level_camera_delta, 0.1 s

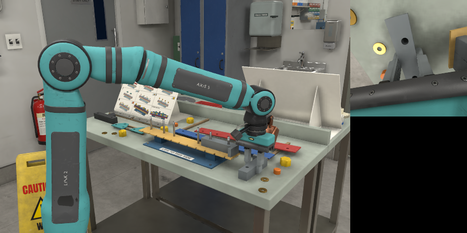R 241 460 903, 0 100 0, -74 0 67, 30. Base. Camera 477, -1 30 96, 100 3 0

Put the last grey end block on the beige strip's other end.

R496457504501498499471 B500500500
